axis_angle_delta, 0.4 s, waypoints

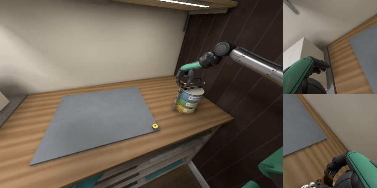R 499 -428 196, -1 0 -100, 94 35 -1, 20, tips 15 29 124, 24 64 126, 7 65 125, -10 40 63, -21 39 57. L 418 331 313, 0 0 -100, -98 -17 0, 96, tips 15 12 123, 21 -106 124, 4 -106 125, -13 -107 122, -28 -104 102. Base. Camera 150 -33 460, 74 -32 -59, -36 -93 5

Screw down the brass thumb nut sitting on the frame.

right position: 0.1 -0.1 0.0; rotation: 0.00 -0.01 -1.00 50.3; gripper: 0.6; thumb: 0.1 0.9 -0.2; index: -0.1 -0.5 -0.1; middle: -0.1 -0.6 -0.2; ring: 0.0 0.0 -0.4; little: 0.0 0.0 -0.3
left position: 0.0 0.0 0.0; rotation: -0.54 -0.29 -0.79 0.1
base: 0.0 0.0 0.0
